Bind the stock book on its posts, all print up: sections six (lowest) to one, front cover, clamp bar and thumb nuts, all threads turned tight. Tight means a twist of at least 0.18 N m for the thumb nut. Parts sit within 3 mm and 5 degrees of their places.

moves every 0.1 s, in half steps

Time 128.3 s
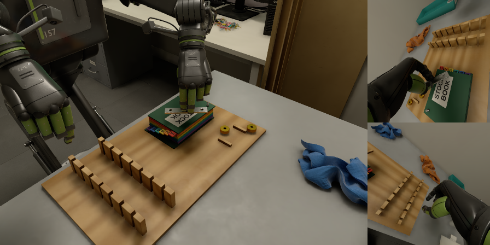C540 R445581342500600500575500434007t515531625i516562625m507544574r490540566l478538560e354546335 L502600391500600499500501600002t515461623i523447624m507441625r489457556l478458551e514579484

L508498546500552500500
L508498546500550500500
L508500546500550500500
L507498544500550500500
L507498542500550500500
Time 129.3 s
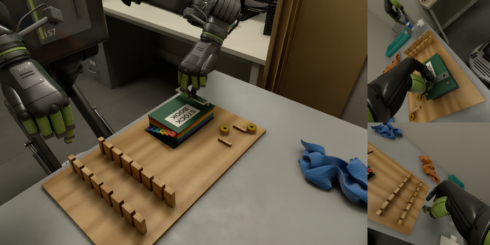C540 R445581343500600500575500434007t515531625i516562625m507544574r490540566l478538560e354546335 L505602409500600500566500575002t515461623i523447624m507441625r489457556l478458551e515578495

hold
hold
L500498503
L502500506498498501500
L507500508
L509500511497496503500
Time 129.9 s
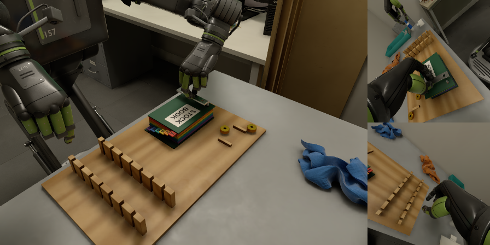C540 R445581342500600500575500434007t515531625i516562625m507544574r490540566l478538560e354546335 L506602410499600499566501576002t515461623i523447624m507441625r489457556l478458551e515578496

L509498511497496503500
L508500509497496503500
L508500509497496503500
L508504509498496501500e502496514
L507504508498496501500
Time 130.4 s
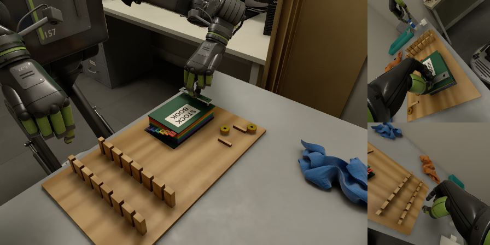C540 R445581342500600500575500434007t515531625i516562625m507544574r490540566l478538560e354546335 L509603412497600497562504578002t515461623i523447624m507441625r489457556l478458551e515579500

L505504506
L502506506498498501500
L501510504
L500510503
L498510501
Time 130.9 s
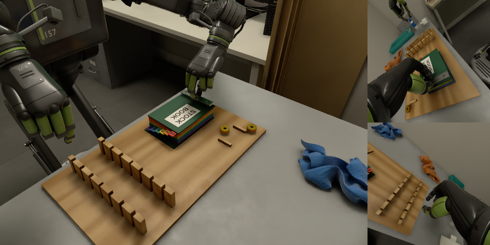C540 R445580342500600500575500434007t515531625i516562625m507544574r490540566l478538560e354546335 L509606413496600496561506579002t515461623i523447624m507441625r489457556l478458551e515579502

L498510501
L498508501
hold
hold
hold
L498496501t501495498i500499500m499504498l501501501
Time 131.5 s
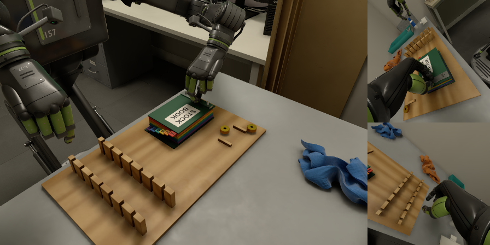C540 R445581343500600500575500434007t515531625i516562625m507544574r490540566l478538560e354546335 L509608413496600496561505579002t515461623i523447624m507441625r489457556l478458551e514580502

L498494501t500504500i501492501m499497499r500500502l501502503
Lt500514501i501484502m500490500r500502506l501502506
L500490500t500518501i501483501m500487500r501502509
L500472500500498500500t500514501i500488501m500489501l500501503
L502458499500494500500r500501504l500500502
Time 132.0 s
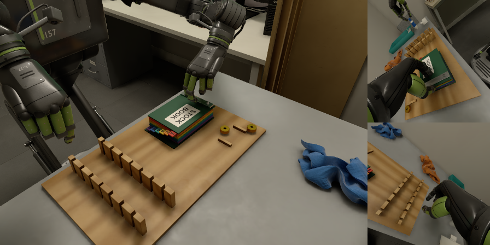C540 R445581343500600500575500434007t515531625i516562625m507544574r490540566l478538560e354547335 L509605412496600496561505579032t515476624i524429625m506430625r490459564l478460557e515579501

L508466493502480499500m500498500l500500502
L512482487504466499500
L517494480504454499500
L520496474505444496500l501500501
L523498472505438496500
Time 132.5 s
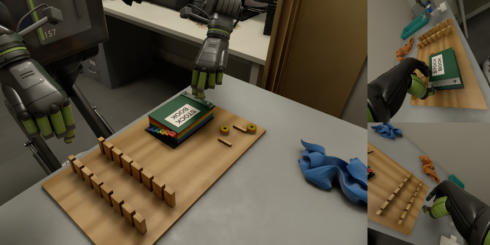C540 R445581343500600500575500434007t515531625i516562625m507544574r490540566l478538560e354546335 L513600408499600499531502595036t515479624i523428626m506428625r490460566l478460559e516577501

L522498470503436497500
L523498472503436500500l500501501
L525496470500434500500
L525498470500434500500
L523498472500434500500
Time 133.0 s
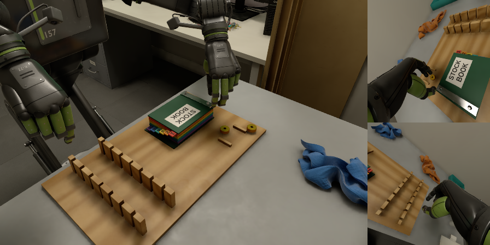C540 R445581342500600500575500434007t515531625i516562625m507544574r490540566l478538560e354546335 L520600400500600501472499596036t515479624i523428626m506428625r490460566l478461560e516576495

L523498472500434500500
L523498472500436500500
L523500475500440500500
L518506479499448498500
L512536487499464498500
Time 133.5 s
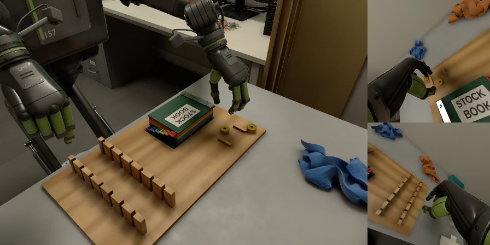C540 R445581342500600500575500434007t515531625i516562625m507544574r490540566l478538560e354546335 L527601392500600500425500566036t515479624i523428626m506428625r490460566l478461560e514577482

L505566493500482500500e489524494
L502570499500494500500
L501548502
L500526503
L500506503
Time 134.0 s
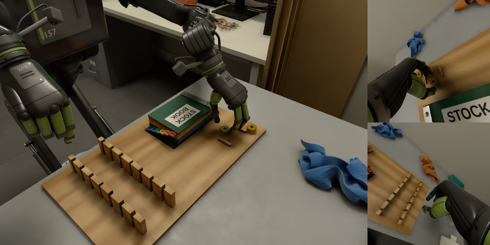C540 R445581342500600500575500434007t515531625i516562625m507544574r490540566l478538560e354546335 L528615391500600500420500559036t515479624i523428626m506428625r490460566l478461560e512582481

L500498503500500500500
hold
L498498501
L498502501
L497508503
L498510504
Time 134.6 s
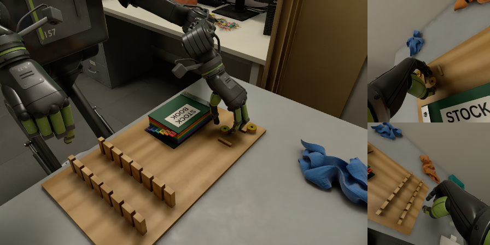C540 R445581342500600500575500434007t515531625i516562625m507544574r490540566l478538560e354546335 L527616391500600500420500559036t515479624i523428626m506428625r490460566l478461560e512583482

L498510504
L500510503
L498510501
L498508501
L500508503
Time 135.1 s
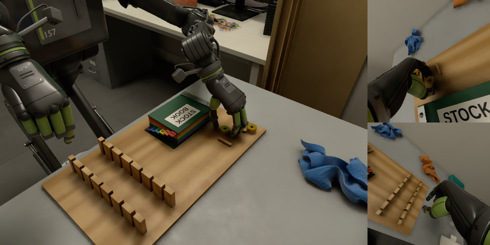C540 R445581342500600500575500434007t515531625i516562625m507544574r490540566l478538560e354546335 L527619391500600500420500560036t515479624i523428626m506428625r490460566l478461560e511584482

L500508503
L500498503
hold
Li501500500
hold
hold
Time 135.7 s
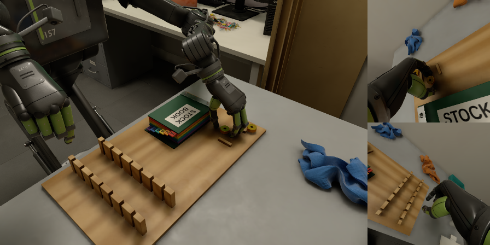C540 R445581342500600500575500434007t515531625i516562625m507544574r490540566l478538560e354546335 L527619391500600500420500559036t515478624i524428626m506428625r490460566l478461560e511585482

hold
Lt500496500i500505500m500504500
Lm500505500
Lt500496500i499506500
Lt500496500i499506500m500505500
Li500506500m500505500
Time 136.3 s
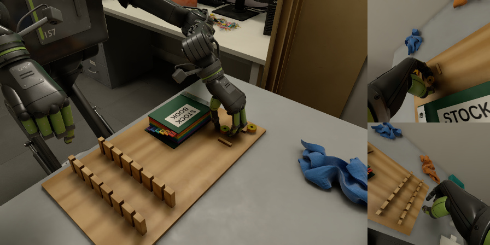C540 R445581342500600500575500434007t515531625i516562625m507544574r490540566l478538560e354546335 L527619391500600500420500559026t515474624i524433626m506433625r490460566l478461560e511585482

Lt500497500i500506500m500505500
Lt500496500i500507499m500505500
Lt500501500i500501499m500505500
Lm500505500
Lt500494499i499504499m500501499
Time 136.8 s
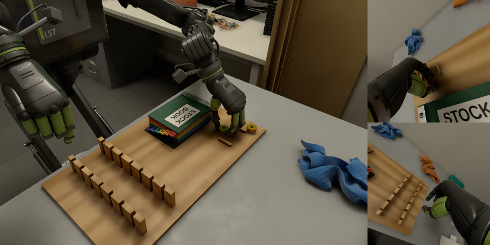C540 R445581342500600500575500434007t515531625i516562625m507544574r490540566l478538560e354546335 L527619391500600500420500559020t515474625i524438625m506440626r490460566l478461560e511585482

Lt501488497i499507499m500502498r500499498l501499498
Lt500490498i499505499m500500499r500500497
Lt501491498i499505499m500502499l501500497
Lt501490498i499506498m500503499r500500497l501500497
Lm500504498r500500497
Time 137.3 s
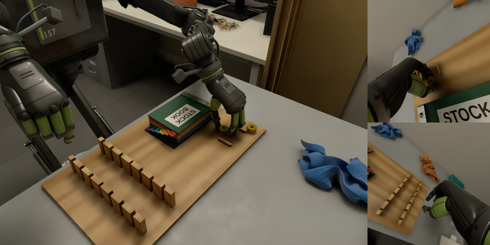C540 R445581342500600500575500434007t515531625i516562625m507544574r490540566l478538560e354546335 L527619391500600500420500560018t514472624i524439626m507439625r490460562l479461556e511585482

Lt502489497l500500498
Lr500500497l500500498
Lm499503499l500500498
hold
L500496503i499507498r500499498l500499498
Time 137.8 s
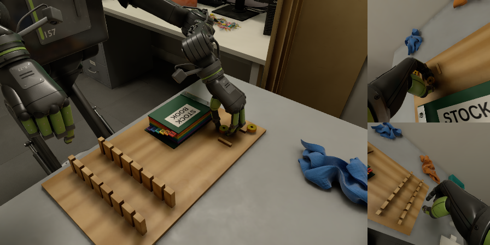C540 R445581342500600500575500434007t515531625i516562625m507544574r490540566l478538560e354546335 L527619391500600500420500560018t514472624i524438626m506439625r490460559l479460553e511585482

L500478503
L498454501
L498424501500498500500t502490498r500499499l500499499
L498408501500496500500
L494424511500484500500
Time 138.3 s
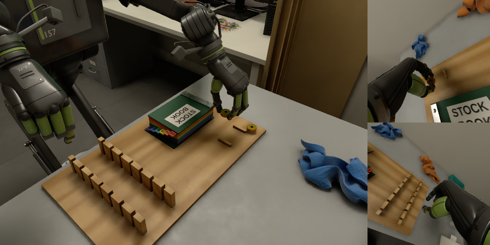C540 R445581342500600500575500434007t515531625i516562625m507544574r490540566l478538560e354546335 L527603392500600500418500557018t515472624i524438626m506439625r490458557l478459552e513579480

L486454520500468500500r499499499l500499499
L480480528500452500500
L477492531500444500500t502488497i498509498m500504499r500499499e493500474
L475498535503440500500t502486496i498509497e495494473
L475498532501440502500i498510497e508456479
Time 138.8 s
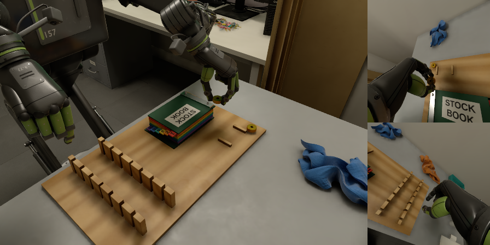C540 R445581342500600500575500434007t515531625i516562625m507544574r490540566l478538560e354546335 L521599399500600500401500514017t515471624i524439626m506440625r490457556l478458551e512577474

L472500532500440500500m500504498e522402486
L476498537500438500500e522374489
L479498540501438502500t503486496e510382484
Re500498500 L479498537501442502500e499406480
L481498530501450502500e493434480
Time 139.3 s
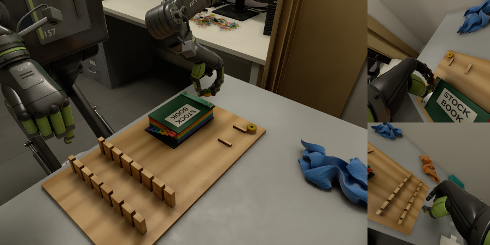C540 R445581342500600500575500434007t515531625i516562625m507544574r490540566l478538560e354546335 L515600408501600500408501460017t515471624i524439626m506440625r490457556l478458551e516551470

L484498524501460502500e492452485
L489508518501472502500e494478487
L494518511500484500500e498494494
L497518505501492502500t502489497i498509497m500502499e498498494
Lt501490498i498508497
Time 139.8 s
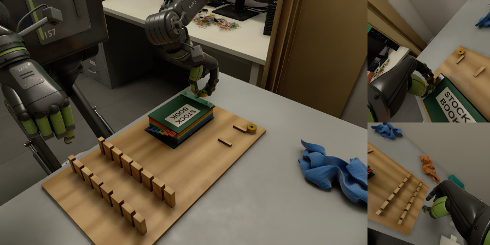C540 R445581342500600500575500434007t515531625i516562625m507544574r490540566l478538560e354546335 L513603411500600501417501444017t515471624i524439626m506440625r490457556l478458551e515545467

Lm500502500
L500498503
hold
L506502495498502501500e499492498
L515504484497502500500e495484491
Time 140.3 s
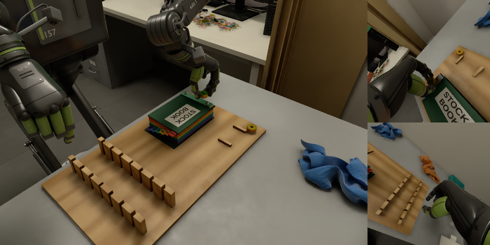C540 R445580342500600500575500434007t515531625i516562625m507544574r490540566l478538560e354546335 L514603410500600500417500445018t515472624i523439625m506440625r490457556l478458551e514544467

L517502483e494482490
L512504489e494486490
L506508495e495490491
L502508499e497492497
L500508503e497490497
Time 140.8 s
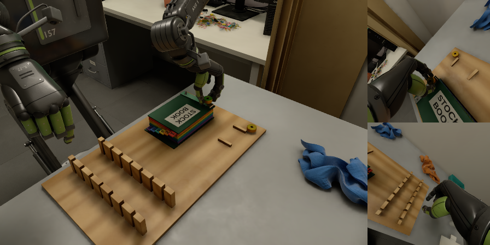C540 R445581342500600500575500434007t515531625i516562625m507544574r490540566l478538560e354546335 L517605407500600500417500445018t515472624i523439625m506440625r490457556l478458551e513540465

L500510503e497492497
L500506503e497494497
L500504503498502501500t502488497m500502499
Lt503487496i499509497
Lt503485496i499510497m500503498
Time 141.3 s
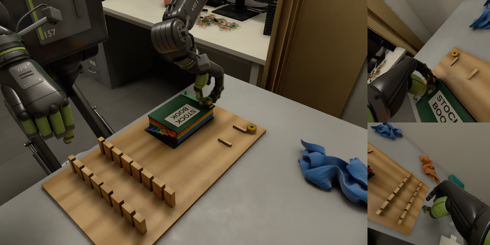C540 R445581342500600500575500434007t515531625i516562625m507544574r490540566l478538560e354546335 L517606407500600499416500445017t515472624i524439625m506440625r490457556l478458551e513539464

hold
L498502501501508502500t503477492i498514495m500507497
L498502501503518500500t504475491i497515494m500508497
L500502503502534499500t504474491i497516494m500509497
L500502503500550500500
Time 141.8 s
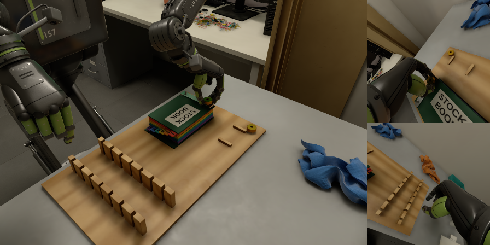C540 R445581342500600500575500434007t515531625i516562625m507544574r490540566l478538560e354546335 L517606407500600500408501461016t515471624i524439625m506440625r490457556l478458551e513538466

L500502503498562501500
L498502501498572501500e516488555
L498502501500578500500
L497502503500580500500
L497502503500580500500e512498569
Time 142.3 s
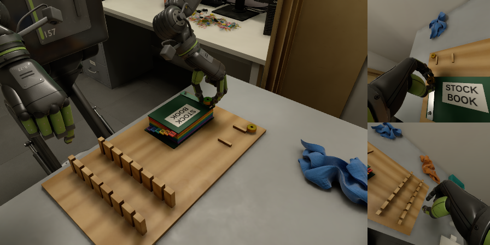C540 R445581342500600500575500434007t515531625i516562625m507544574r490540566l478538560e354546335 L517606407500600500404500527016t515471624i524439625m507440625r490457556l478458551e517536481

L497502503500578500500
L497502503500578500500
L497500503500580500500
L495502504500580500500e502504560
L495502504498578501500
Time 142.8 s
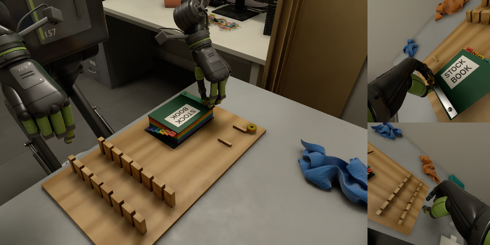C540 R445581342500600500575500434007t515531625i516562625m507544574r490540566l478538560e354546335 L517606407500600501445499583016t515470624i524439625m507440625r490457556l478458551e519536498

L495502504498574501500
L497500503500570500500
L497500503500566500500
L500502503497564500500
L500502503497562500500
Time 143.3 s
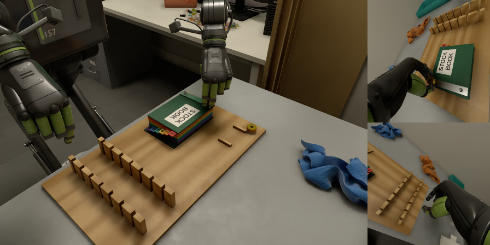C540 R445581342500600500575500434007t515531625i516562625m507544574r490540566l478538560e354546335 L516607407500600500504500600016t515471624i524439625m507440625r490457556l478458551e519538503

L500500503500566500500
L500502503502572499500t504475491i496517493
L498502504500576500500
L498502504500576500500
L498502504500578500500
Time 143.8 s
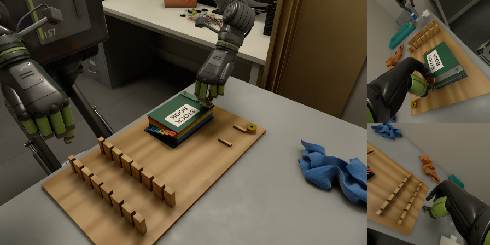C540 R445581342500600500575500434007t515531625i516562625m507544574r490540566l478538560e354546335 L516606406500600500565500576016t516470624i523438625m507441625r490457556l478458551e520548497

L498502504500578500500e499518432
L498502504502578499500
L500502503502578499500
L500504503502578499500e484506418
L501502504502578499500
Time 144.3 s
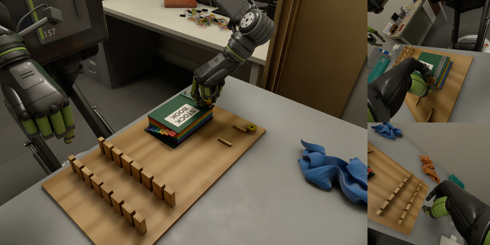C540 R445581342500600500575500434007t515531625i516562625m507544574r490540566l478538560e354546335 L516606406500600499599500515016t517471624i523438625m507441625r490457556l478458551e518551478

L501502504502578499500t501475491
L501504504502578499500
L501504504502574499500e472496431
L500504503502564499500
L500502503500550497500
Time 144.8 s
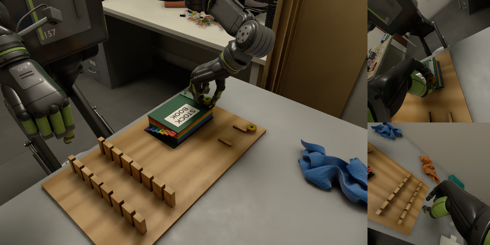C540 R445581342500600500575500434007t515531625i516562625m507544574r490540566l478538560e354546335 L516606406499600500588501453016t516471624i523438625m507441625r490457556l478458551e512551460

L500502503500538497500
L501504502502522499500
L501504502502508499500
hold
Lt501476492m499507497
L500498503500500500500
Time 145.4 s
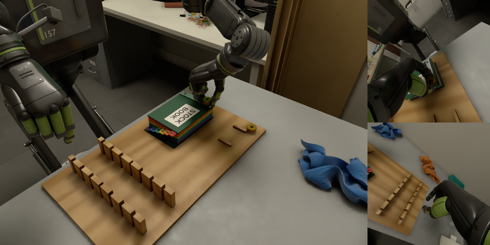C540 R445581342500600500575500434007t515531625i516562625m507544574r490540566l478538560e354546335 L516606406499600500581501441016t516471624i523438625m506441625r490457556l478458551e510551457

hold
hold
hold
Lt500476492
L500498503
hold
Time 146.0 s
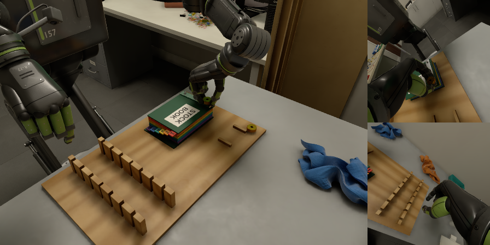C540 R445581342500600500575500434007t515531625i516562625m507544574r490540566l478538560e354546335 L516606407499600500581501441016t514471624i523438625m506441625r490457556l478458551e510551457

L498498501
hold
L500498503
hold
hold
hold
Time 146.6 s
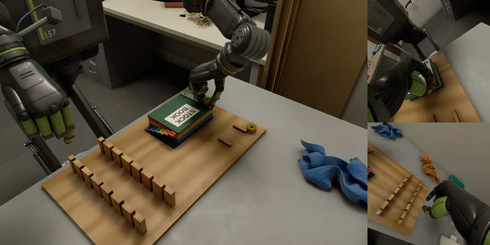C540 R445581342500600500575500434007t515531625i516562625m507544574r490540566l478538560e354546335 L516606407499600500581501441016t514471624i523439625m506440625r490457556l478458551e510551457

L498502501500490497500t501483495i499512496m500506498
L500504500500480497500t500495499i500504499m500502499
L500504500500478497500t500501500i500499500m500499500
L501504502499478498500t501503500i499496500m500497500
L501500502500478500500t501505500i499495500m500494500r500500501
